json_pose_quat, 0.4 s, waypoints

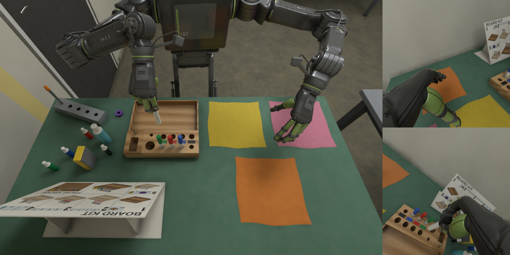R 475 -151 277, 2 -1 -100, 100 -6 2, 10, tips 15 34 124, 24 57 125, 6 60 125, -10 43 56, -22 42 51. L 522 257 204, -5 -46 -89, -99 11 0, 96, tips 15 12 123, 21 -106 124, 4 -106 125, -13 -107 122, -28 -104 102. Base. Camera 858 -33 760, -51 0 -86, 4 100 -2
{"right": {"position": [0.475, -0.151, 0.277], "rotation": [0.010, 0.729, 0.685, 0.004], "gripper": 0.010, "thumb": [0.015, 0.034, 0.124], "index": [0.024, 0.057, 0.125], "middle": [0.006, 0.060, 0.125], "ring": [-0.010, 0.043, 0.056], "little": [-0.022, 0.042, 0.051]}, "left": {"position": [0.522, 0.257, 0.204], "rotation": [0.176, 0.646, -0.725, 0.159], "gripper": 0.096, "thumb": [0.015, 0.012, 0.123], "index": [0.021, -0.106, 0.124], "middle": [0.004, -0.106, 0.125], "ring": [-0.013, -0.107, 0.122], "little": [-0.028, -0.104, 0.102]}, "base": [0.000, 0.000, 0.000]}

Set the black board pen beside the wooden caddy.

{"right": {"position": [0.516, -0.059, 0.264], "rotation": [0.009, 0.728, 0.685, 0.006], "gripper": 0.000, "thumb": [0.015, 0.048, 0.120], "index": [0.023, 0.052, 0.124], "middle": [0.006, 0.050, 0.121], "little": [-0.021, 0.041, 0.051]}, "left": {"position": [0.522, 0.258, 0.203]}}
